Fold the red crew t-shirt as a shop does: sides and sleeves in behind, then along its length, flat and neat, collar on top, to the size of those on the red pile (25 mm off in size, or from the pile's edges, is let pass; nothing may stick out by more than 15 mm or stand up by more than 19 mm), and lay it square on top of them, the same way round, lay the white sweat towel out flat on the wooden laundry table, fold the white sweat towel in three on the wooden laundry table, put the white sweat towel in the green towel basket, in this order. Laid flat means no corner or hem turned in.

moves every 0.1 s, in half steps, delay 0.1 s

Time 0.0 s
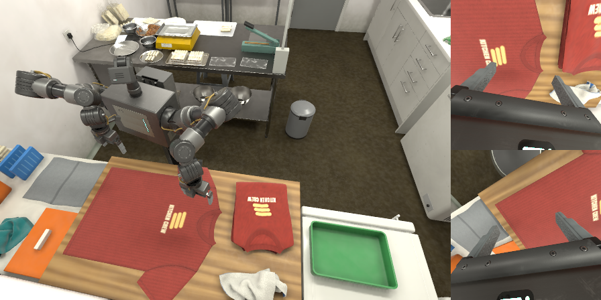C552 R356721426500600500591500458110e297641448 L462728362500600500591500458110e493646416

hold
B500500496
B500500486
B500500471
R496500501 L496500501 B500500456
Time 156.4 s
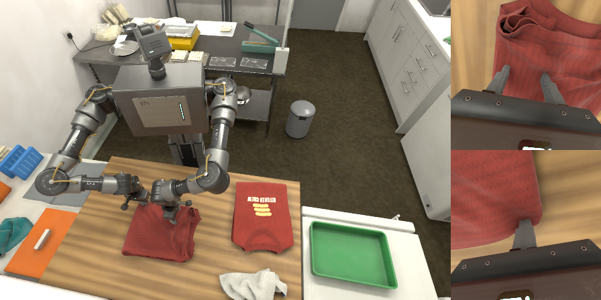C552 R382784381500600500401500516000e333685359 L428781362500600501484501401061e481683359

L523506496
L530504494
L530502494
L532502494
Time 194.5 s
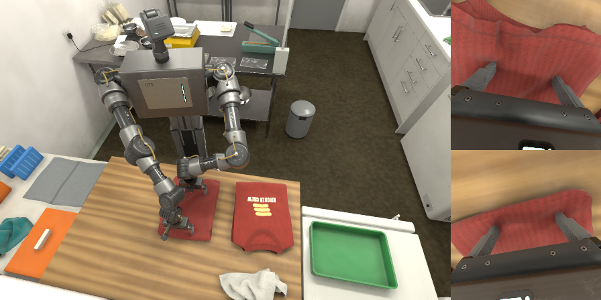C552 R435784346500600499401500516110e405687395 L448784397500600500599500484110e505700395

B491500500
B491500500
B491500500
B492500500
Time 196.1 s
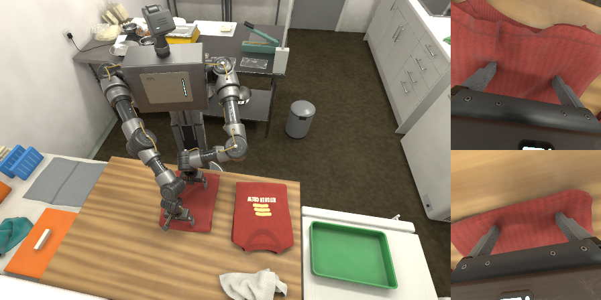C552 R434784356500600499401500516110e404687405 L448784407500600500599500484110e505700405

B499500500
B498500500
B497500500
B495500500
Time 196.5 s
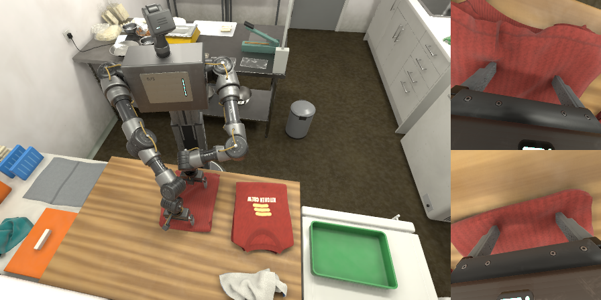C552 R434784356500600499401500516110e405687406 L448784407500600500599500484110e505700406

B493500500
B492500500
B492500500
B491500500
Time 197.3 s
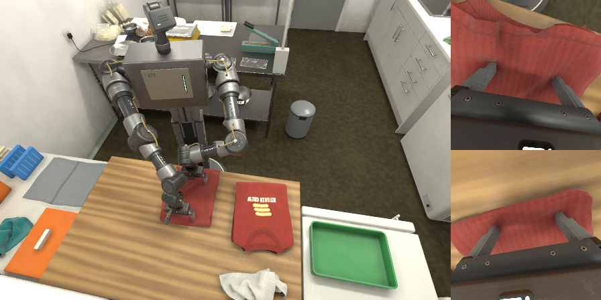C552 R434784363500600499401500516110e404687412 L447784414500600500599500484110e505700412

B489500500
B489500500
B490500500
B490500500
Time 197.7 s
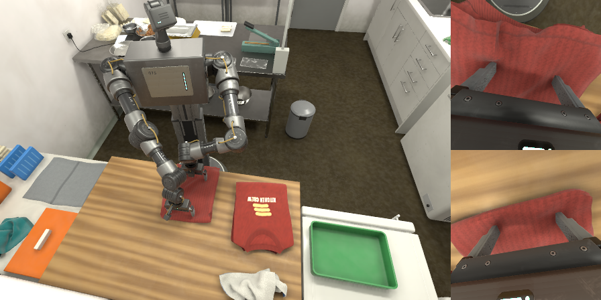C552 R434784368500600499401500516110e404687417 L447784419500600500599500484110e505700417

B491500500
B491500500
B492500500
B494500500
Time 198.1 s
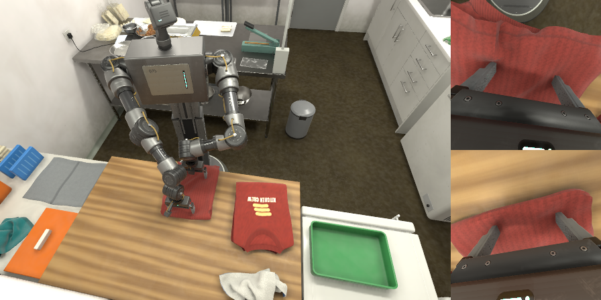C552 R434784372500600499401500516110e404687421 L447784423500600500599500484110e504700421

B495500500
B496500500
hold
B499500500
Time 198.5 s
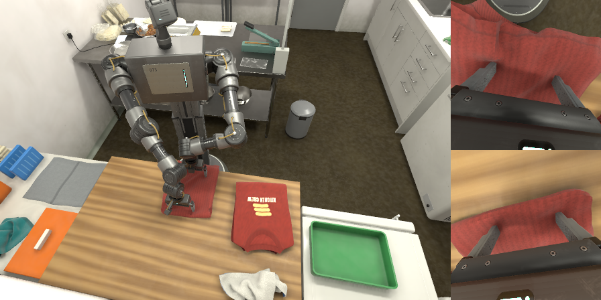C552 R434784374500600499401500516110e404687423 L447784425500600500599500484110e504700423

B495500500
B489500500
B487500500
hold
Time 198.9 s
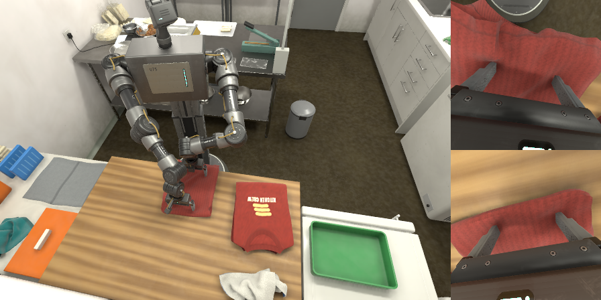C552 R434784376500600499401500516110e404687425 L447784427500600500599500484110e504700425

hold
L501508498
hold
hold
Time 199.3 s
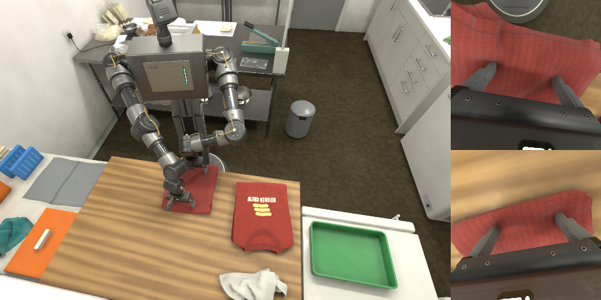C552 R434784378500600499401500516110e404687427 L447784429500600500599500484110e504700427

hold
hold
hold
R501502498500500500500 L501502498
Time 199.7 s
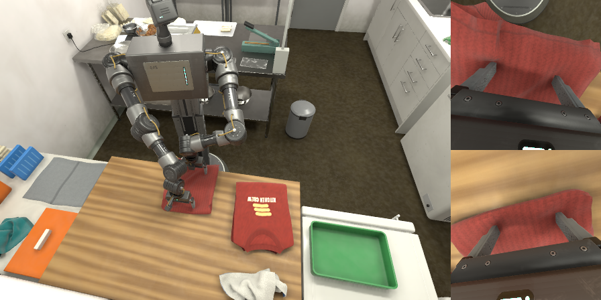C552 R434784378500600499401500516110e404687427 L447784429500600500599500484110e504700427

hold
hold
hold
R499496497 L501494498
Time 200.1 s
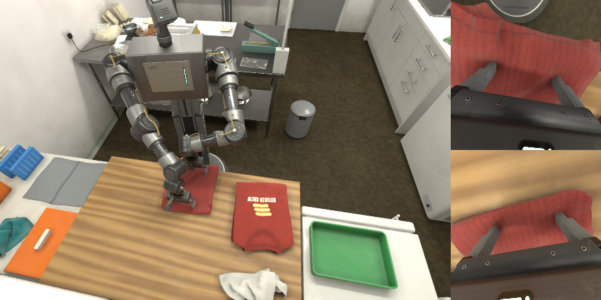C552 R434783378500600499401500516110e404687427 L447784429500600501599500484110e504700427

R499488497 L501486498e499480491
R499480497500502500500 L499478497500502500500e501468485
R500474500 L499474497e497462484
R500466500501502498500 L500466500500502500500e498456482
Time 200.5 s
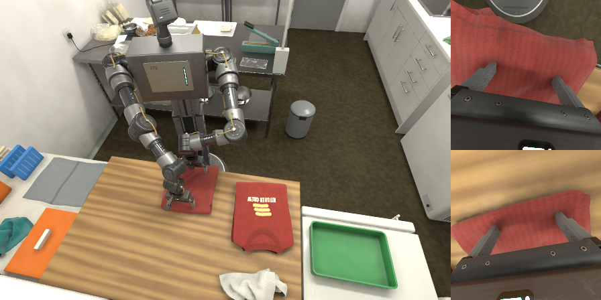C552 R433781378499600499401500517110e402685425 L447781429500600501599500483110e504697426

R499460502501502498500 L500460500500502500500e498452482
R497456501502504501500 L501456498500504500500e504468489
R497454501502504501500 L500454494500506500500e506480494
R497456501501510498500 L502456494499510502500e507472492
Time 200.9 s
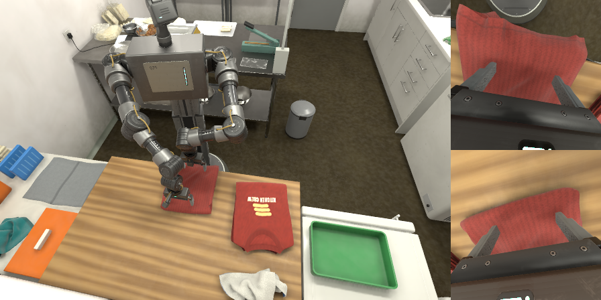C552 R433773378500600500402500519110e398678421 L447773428500600500598500481110e504689423

R496458501501518496500 L504456495497518501500e505452487
R494460504502526494500 L504460495495526502500e505436485
R494460504500532494500 L503460491493532502500e505434487
R493462508501536492500 L507462488492536504500e512432490
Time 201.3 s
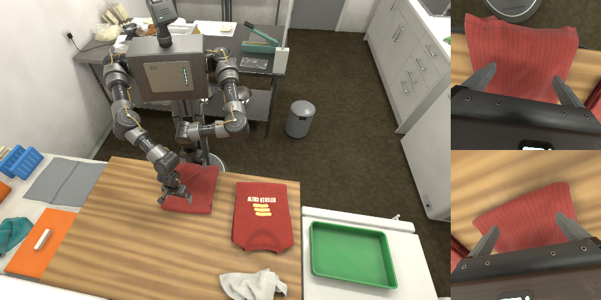C552 R433764378503600500405502532110e391671418 L448764427499600498595501468110e505680420

R495464509501536492500 L509462486492538504500e515434493
R493464508501536492500 L514464484492538504500e514432497
R494464511501534492500 L515464482492536504500e522436499
R491464512501536492500 L518464479492536504500
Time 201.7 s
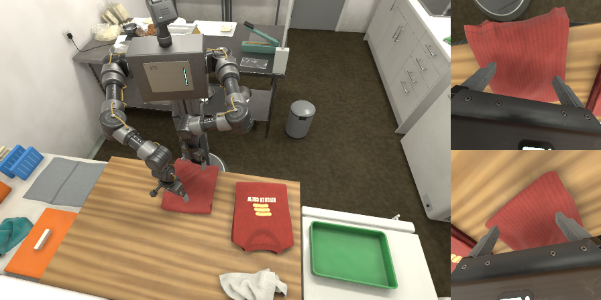C552 R431757380508600499416507554110e381668414 L450757424495600493583500445110e507667419

R491466514501536492496 L518464479493536502496
R491464514499536491500e447486494 L520466473493536502500
R490466516499534491495e451478493 L523468472492538504495
R489468517501534492500e455480496 L525468471492538504500
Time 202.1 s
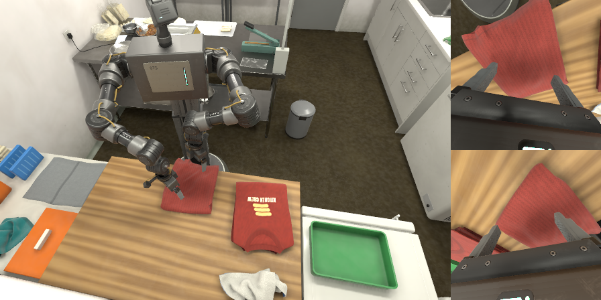C552 R430750382513599496433512573105e370665413 L454750419491599489567498426105e514658420

R491470520501536492500 L526468469492538504500
R491472520501536492500 L527470465492536504500
R488472521501536492496 L531472462492536504496
R486474522501536492500e462486499 L533472461492536504500
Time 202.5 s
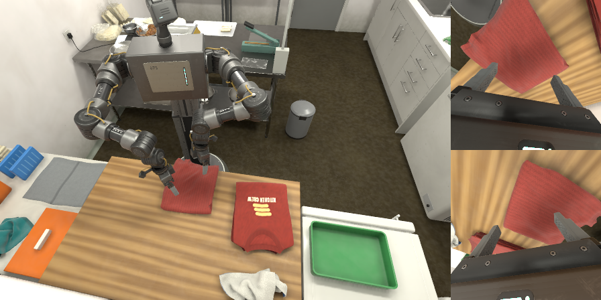C552 R428744386518598492454516587101e361663412 L459743413485598487545495411101e524654424

R486474522501536492500e463476502 L534474459492536504500e549480524
R485474524501536492500e464480500 L535476457492536504500
R486476527501536492496e466490500 L537476456492538504496
R486480527501536492500e469486504 L540480455493538502500e525494518
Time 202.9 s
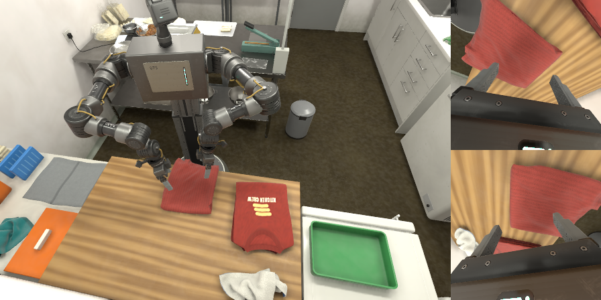C552 R425738391521597487478517596097e353659412 L466738404480597487522491403097e534650428

R484480526501534492500e474472501 L540482453492536504500e534488523
R484484526501532492500 L538484454492534504500e531494520
R485486524500528494497 L536486460492530504497e525494518
R489488519502524494500 L529488468493524502500
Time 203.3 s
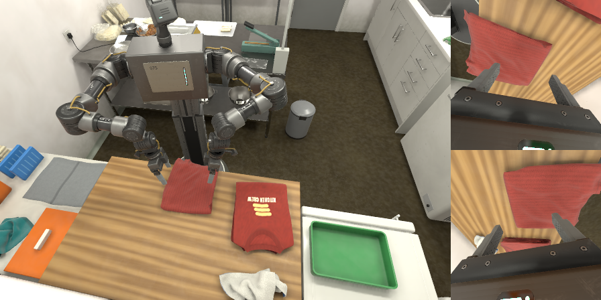C552 R422735396523596482502518598094e348656413 L474735395474596488498487401094e541649433

R490492516501520496500 L523492472496520501500
R493494512501516496500 L517494476497516501500
R494496511501510498500e497486501 L512496483497510501500
Re502486501 L507498492
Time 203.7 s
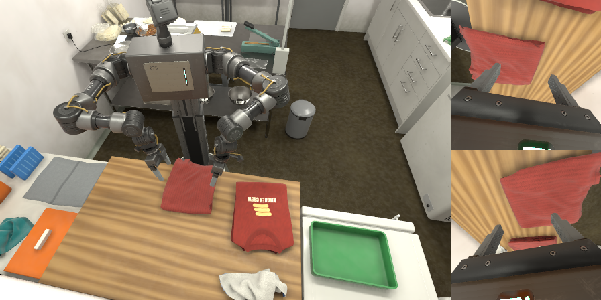C552 R420733399523595480515517597094e345655413 L478733390472595489485484403094e543648434

L503500497498502499500
hold
L499500502500500500500
R500500500
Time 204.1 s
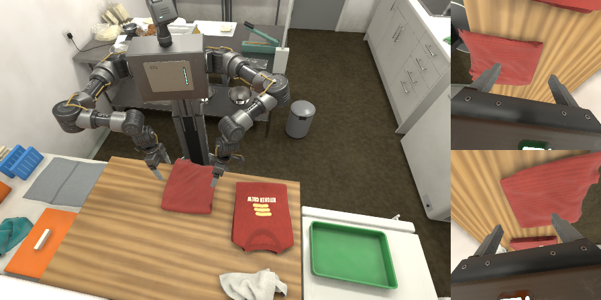C552 R420733399523595480516517597094e345654413 L479733389472595488483483403094e544648435

B496500500
B486500500
B472500500
B457500500
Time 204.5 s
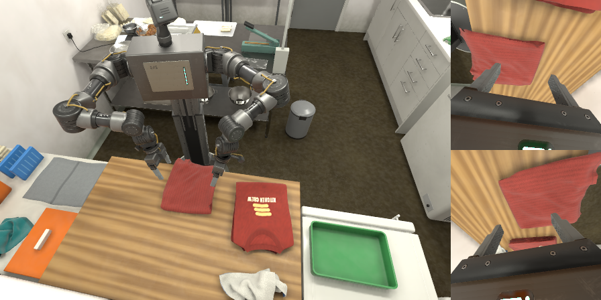C552 R420734402523595480516516597094e345654415 L479734392472595489484483403094e544648437

B446500499
B439500499
B439500499
B440500499
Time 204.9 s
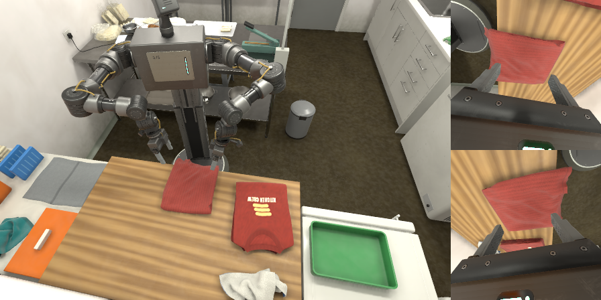C552 R418733426523595480516517597094e344654436 L478733416472595488483483403094e543648457

B447500499
B458500500
B472500500
B487500500
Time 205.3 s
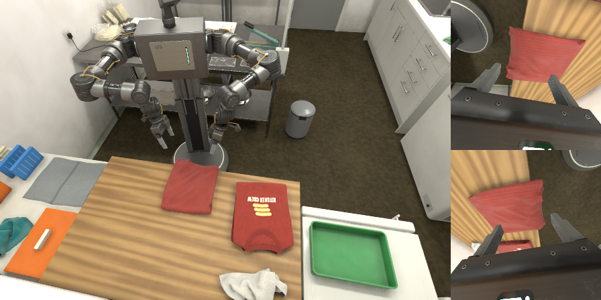C552 R417733446523595479516517597094e343654458 L477733436472595488483483403094e542648479

hold
hold
hold
hold
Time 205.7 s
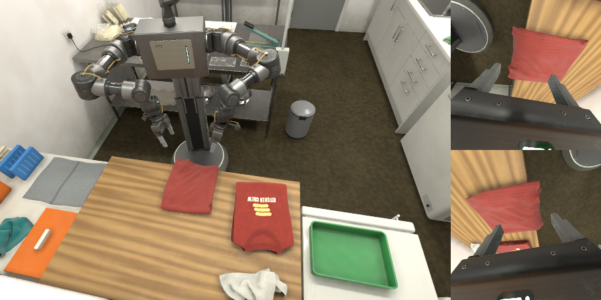C552 R417733447523595480516517597094e343654462 L476733437472595488483483403094e542648483

hold
hold
hold
hold
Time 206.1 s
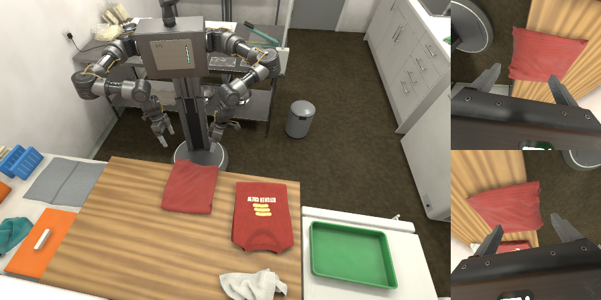C552 R417733448523595480516517597094e343654462 L476733438472595488483483403094e542648482

hold
hold
R498502506496498499500 L502502505497500501500
R497508509492498497500 L505508508494502504500
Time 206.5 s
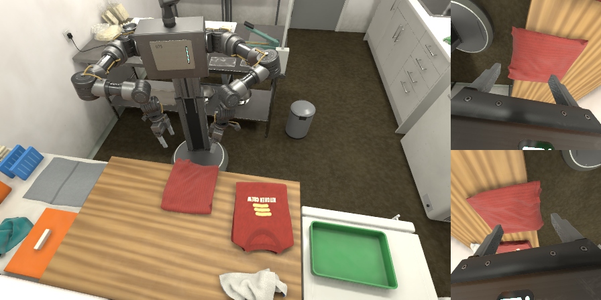C552 R417733447523595480516517597094e343654462 L476733437471595488483483403094e542648482

R496516511489496494500 L510516508491504507500
R495522513486496493500 L514522509488504510500
R494528517482494491500 L517528511485504512500
R493532521478492490500 L518530515482506515500
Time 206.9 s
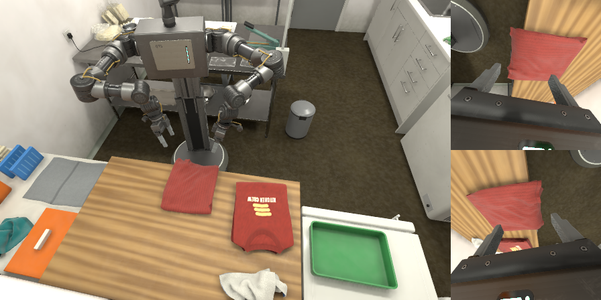C552 R417736450527592472515524596094e340657462 L479736439466592482482475405094e547651486

R491538524473490486500 L521536518479510518500
R490542526470490483500 L523542519475510521500
R490544526468488482500 L523544519475510521500
R491542524468488484500 L522544516475508521500
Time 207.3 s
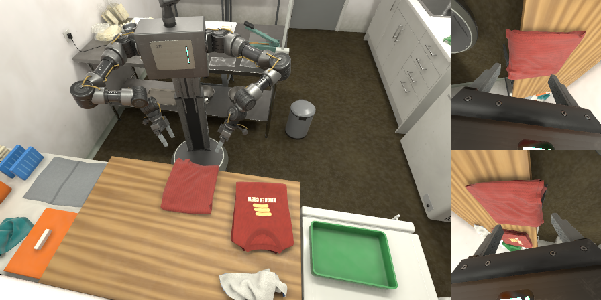C552 R415744454538583458512540591094e332669464 L483744442454584472481459411094e558661496

R493538521471490485500 L519540513478508520500
R494534517475492487500e413618581 L515536512479508516500
R495532513477492487500e417616595 L512530509479506516500
R494530511475492487500e429616608 L510530508481506517500
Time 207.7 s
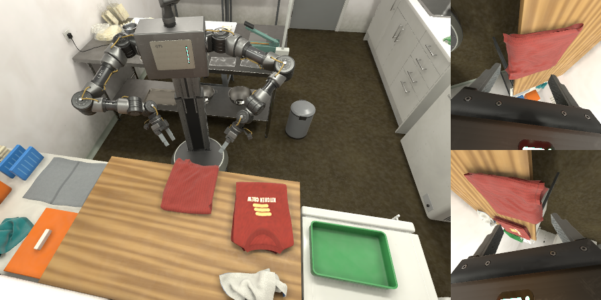C552 R414752458548570447510555583094e317691476 L486752445443573463481444419094e567671508

R493532508475492487500e447614613 L510534508481506517500
R493532502473492486500e466602607 L506534506479508516500
R496538501468490484500e482588596 L507540505476508519500
R499540497464492487500e498576582 L506542502472508518500
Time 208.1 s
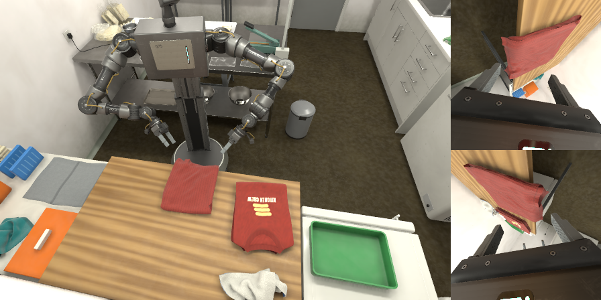C552 R413759460556557440510567573094e306712496 L488758446433560456485432429094e569678514

R499540497460496494500e515570569 L502544501469508516500
R501540496459500502500 L500542500464506512500
R502542501459500507500 L500544500462506510500
R503540499459500507500 L500542500462506510500
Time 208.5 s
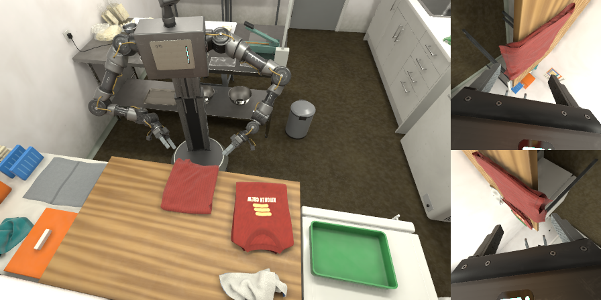C552 R412767460559539429510583554094e308726510 L489767446425542449489416447094e567690517

R500540500459500507500 L500542500462506510500
R500542500459502507500 L498542499462506510500
R500542500461502507500 L499542497462504512500
R502538501464502506500 L499538497464504510500
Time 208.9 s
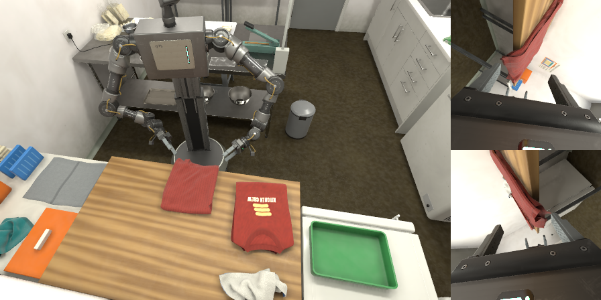C552 R412776460558521421506595529094e315735518 L488776446421523444493405470094e561704519

R500534500468502507500 L500536500467504509500
R502530501473502505500 L499528497472504507500
R500524500477500504500 L498526499476504506500
R499520502482500504500 L498518499482502504500
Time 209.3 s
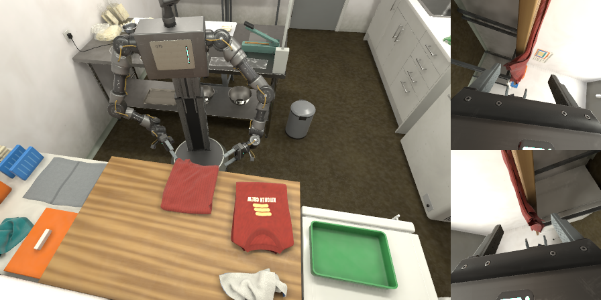C552 R412782460556506418502600508094e323742523 L489782446418506443498400492094e550720521

R498514499488500504500 L500514500488500504500
R502508501493500502500 L501508498493500502500
R500502500
hold
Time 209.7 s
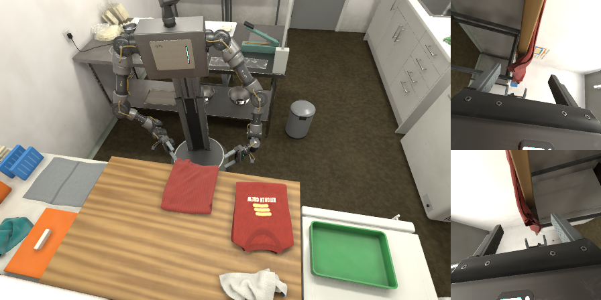C552 R412785460557500418500600500094e328744525 L489785446417500444500400500094e541729523

hold
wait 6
R501500496 L496500499
R505500493 L491500497
R508500490e510500489 L488500493
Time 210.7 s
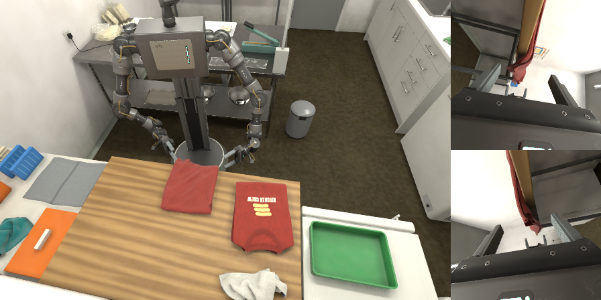C552 R413785460557500418500600500094e328744525 L488785445417500444500400500094e541729523

R506500489500502500500e510500489 L488498493
R506500489 L490498492
R507500492 L489498494
R508498490 L489500494
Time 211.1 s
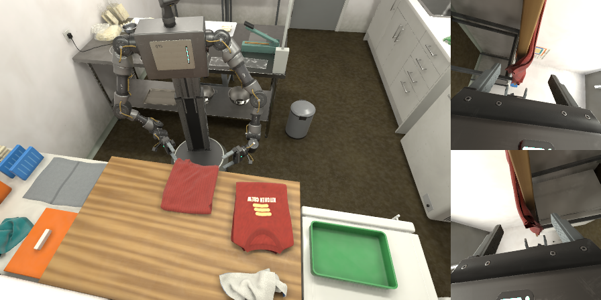C552 R414785458556500417500600500094e330744524 L486785444417500444500400500094e540729522

R508500490 L489500494
R506500489 L490500492
R506500489 L490498492
R506498489 L489500494
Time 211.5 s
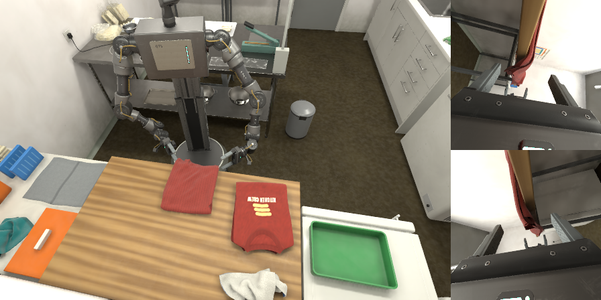C552 R415785456556500417500600500094e331744523 L484785443417500444500400500094e539729521

R508498490 L489500494
R508500490 L489500494
R508500490 L489498494
R508500490 L489498494
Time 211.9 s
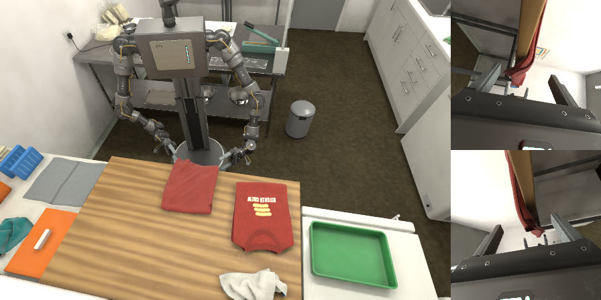C552 R417785454556500417500600500094e333744522 L482785441417500444500400500094e538730519

R506500489 L489500494
R506500489 L489500494
R505500491 L489500494
R507500492 L488498493
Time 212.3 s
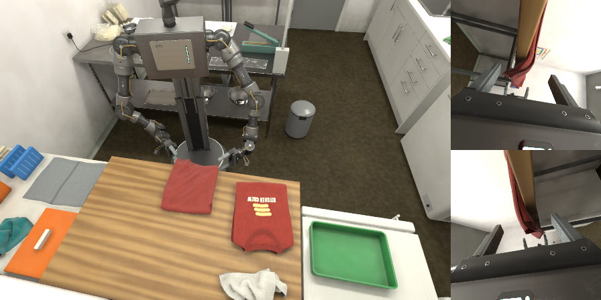C552 R418785452556500417500600500094e334745521 L480785440417500444500400500094e537730518

R508500490 L488500493
R508498490 L489500494
R508498490 L490500492
R506500489 L490498492
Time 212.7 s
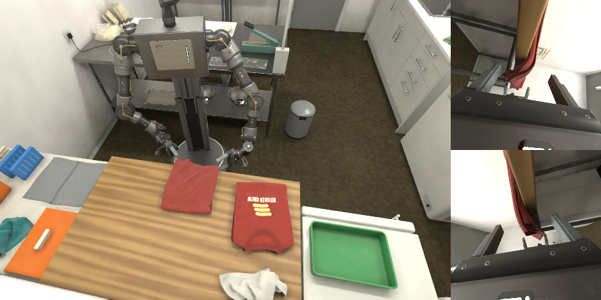C552 R420784450556500417500600500094e336745520 L477785439417500444500400500094e535730517

R506500489 L489498494
R506500489 L489500494
R508500490 L489500494e486506491
R508500490 L489500494
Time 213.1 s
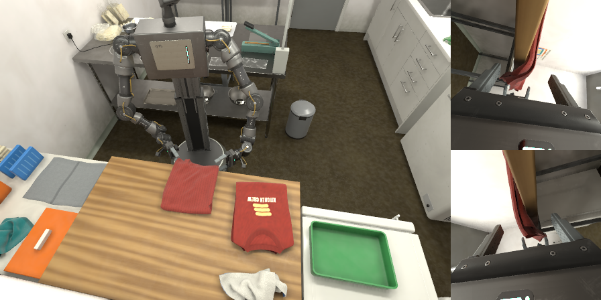C552 R421785448556500417500600500094e338745519 L475784437417500444500400500094e534730516

L493500495
hold
R500500500 L500498500
hold
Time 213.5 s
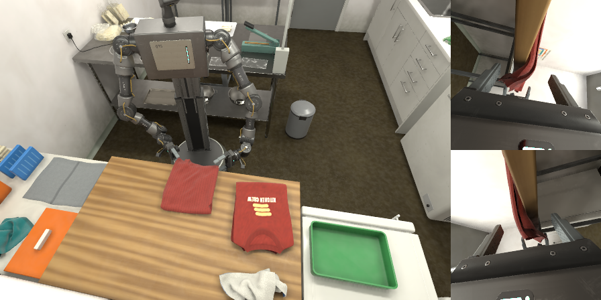C552 R422785446556500417500600500094e339745518 L474784437417500444500400500094e533730515

hold
R505500498500500500494 L496500499499500502494
R510498497500498500479 L492500499497500501479
R510498497 L491500501
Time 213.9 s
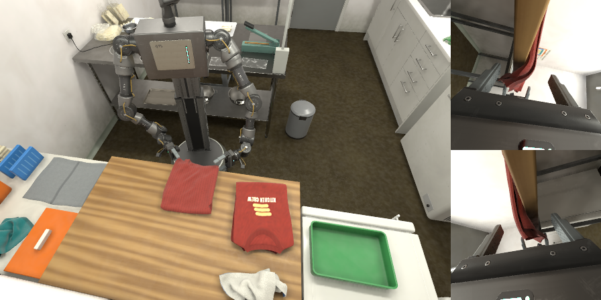C552 R423785446556500417500600500094e339745518 L474784437417500444501400500091e532730515

R504498499500500500468 L495498502500498500471
L498498506
R501498503500500500478 L500498506500500500479
R501498503 L502500507
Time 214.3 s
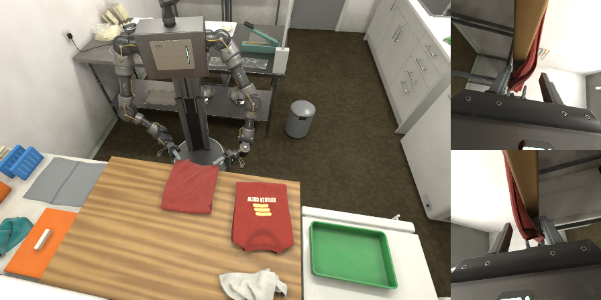C552 R424784446556500417500600500048e340745517 L473784437418499443501400500048e532730515

R501498504500500500479 L502498507500500500479
R501498504 L502500507
R502500507
L501500504
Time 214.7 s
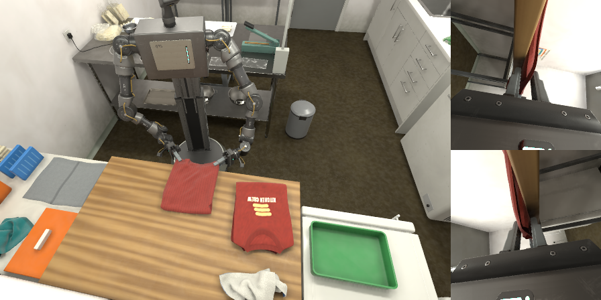C552 R424784447556500417500600500020e340745518 L473784438418499443501400500020e534730516

hold
hold
R500500500500500500490 L498500499500500500490
R500500500500500500490 L498500499500500500490
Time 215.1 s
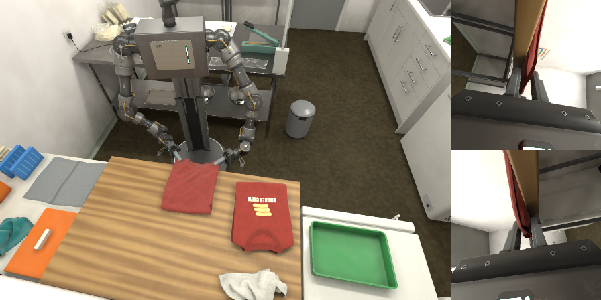C552 R424784447556500417500600500020e340745518 L473784439418499443501400500020e534730516

R500500500500500500490 L500500500500500500490
R500500500500500500495 L500500500500500500495
R500498500500500500495 L500500500500500500495
R500498500500500500495
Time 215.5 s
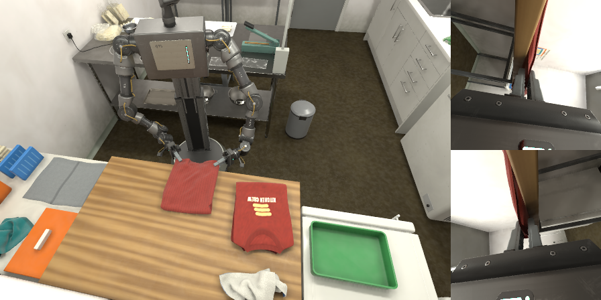C552 R424784447556500417500600500007e340745518 L473784439418499443501400500007e534730516

hold
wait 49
R500496500503500499500 L500494500503500499500
R498492499507500498500 L500490500507500498500
R499484497511500498500 L501484498511500498500
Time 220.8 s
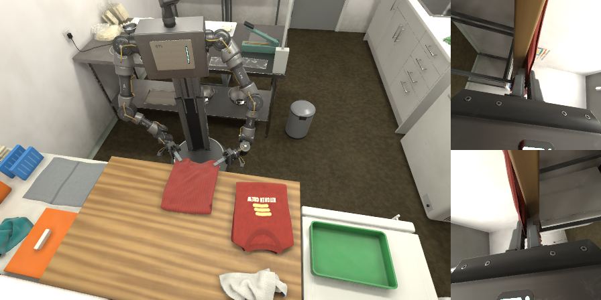C552 R424783447556501417501600501006e339745518 L473783439418500443500400499007e534730516

R499480497516500497500 L501480498514500497500
R499472497518500496500 L499472497518502496500
R497468497523500496500e461474473 L501468498524502494500
R498462495527498495500 L501460496528500493500
